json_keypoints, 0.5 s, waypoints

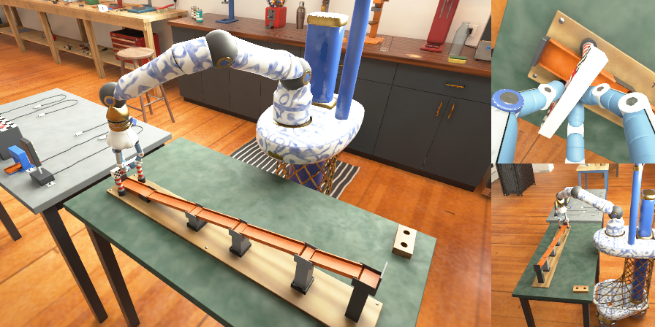R 565 -328 909, 0 -9 -100, -1 100 -9, 14, tips 0 -18 147, 9 9 144, -9 9 144. Base. Camera 1011 475 1495, -67 -48 -57, -58 81 0
{"arm": {"points": [564.3, -316.6, 1028.9, 564.8, -344.2, 910.9, 564.3, -310.8, 907.8], "thumb": [0.0, -18.3, 146.8], "index": [9.4, 8.9, 143.8], "middle": [-9.4, 9.0, 143.6]}, "base": [0.0, 0.0, 0.000]}

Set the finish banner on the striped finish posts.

{"arm": {"points": [564.6, -316.8, 1028.2, 564.9, -347.6, 910.5, 564.3, -307.3, 906.9], "thumb": [0.0, -21.6, 147.0], "index": [12.1, 10.2, 144.1], "middle": [-12.2, 10.2, 143.9]}}
